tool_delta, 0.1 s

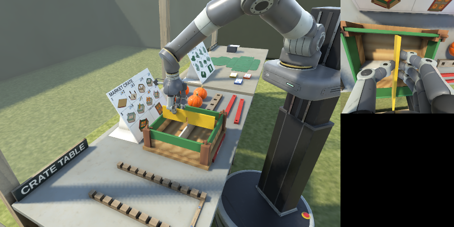R 16 503 907, 6 99 11, 43 -13 90, 2, tips 0 -15 175, 30 10 178, 0 10 178, -30 9 178. Base. Camera 677, -1 51 86, 100 2 0

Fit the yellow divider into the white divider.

R499499516500499499498t500527486i500487495m500487494r500485493 B500500500
